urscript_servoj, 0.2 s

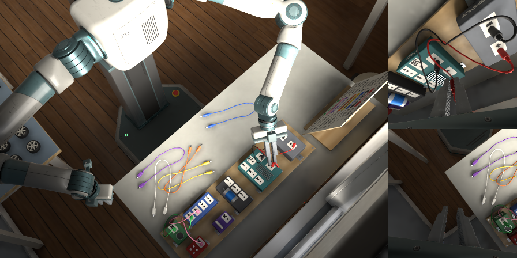R joints 115 85 -124 123 -94 80 -97, 424 -483 208, 0 1 -100, 70 71 1, 22. L joints 80 33 -109 96 48 -42 55, 723 100 93, 50 -29 -82, 51 86 0, 11. Torso joints 800. Base. Camera 937 -375 1589, -33 21 -92, 68 73 -7
servoj([2.0012, 1.4771, -2.1715, 2.1541, -1.6328, 1.3981, -1.6912]) # right
rq_move(212) # right
servoj([1.4013, 0.5747, -1.8945, 1.6758, 0.8299, -0.7359, 0.9583]) # left
rq_move(234) # left
set_torso([0.800])
set_base([0.000, 0.000, 0.0000])

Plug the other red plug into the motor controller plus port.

servoj([1.3904, 0.5712, -1.8941, 1.6648, 0.8221, -0.7290, 0.9580]) # left
rq_move(255) # left
set_base([0.000, 0.000, -0.0001])
